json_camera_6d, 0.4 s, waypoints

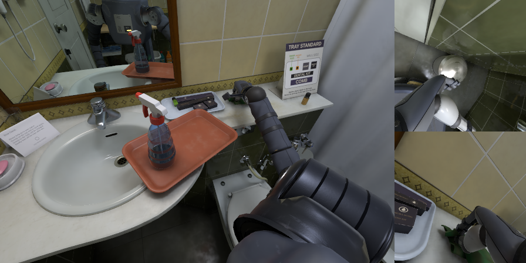R 185 -170 834, -3 29 96, -5 -96 28, 1, tips 13 34 124, 21 50 125, 4 51 126, -13 47 122, -27 49 109. L -321 656 472, 3 -52 85, 48 -74 -47, 96, tips 15 12 123, 21 -106 124, 4 -106 125, -13 -107 122, -28 -104 102. Base. Head -44 43. Camera 1285, 0 -73 -68
{"right": {"position": [0.185, -0.170, 0.834], "rotation": [-0.998, 0.042, -0.047, -0.054, -0.957, 0.284], "gripper": 0.001, "thumb": [0.013, 0.034, 0.124], "index": [0.021, 0.050, 0.125], "middle": [0.004, 0.051, 0.126], "ring": [-0.013, 0.047, 0.122], "little": [-0.027, 0.049, 0.109]}, "left": {"position": [-0.321, 0.656, 0.472], "rotation": [-0.878, -0.420, -0.230, 0.478, -0.742, -0.469], "gripper": 0.096, "thumb": [0.015, 0.012, 0.123], "index": [0.021, -0.106, 0.124], "middle": [0.004, -0.106, 0.125], "ring": [-0.013, -0.107, 0.122], "little": [-0.028, -0.104, 0.102]}, "base": [0.000, 0.000, 0.000], "head": [-0.766, 0.749]}

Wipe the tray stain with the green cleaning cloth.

{"right": {"position": [0.247, -0.153, 0.828], "rotation": [-0.998, 0.039, -0.049, -0.052, -0.954, 0.297], "gripper": 0.000, "thumb": [0.022, 0.078, 0.099], "index": [0.018, 0.024, 0.111], "middle": [0.005, 0.036, 0.118], "ring": [-0.013, 0.048, 0.122], "little": [-0.027, 0.049, 0.109]}, "left": {"position": [-0.320, 0.655, 0.472], "rotation": [-0.877, -0.421, -0.230, 0.479, -0.742, -0.469], "gripper": 0.096, "thumb": [0.015, 0.012, 0.123], "index": [0.021, -0.106, 0.124], "middle": [0.004, -0.106, 0.125], "ring": [-0.013, -0.107, 0.122], "little": [-0.028, -0.104, 0.102]}, "base": [0.000, 0.000, 0.001], "head": [-0.763, 0.748]}
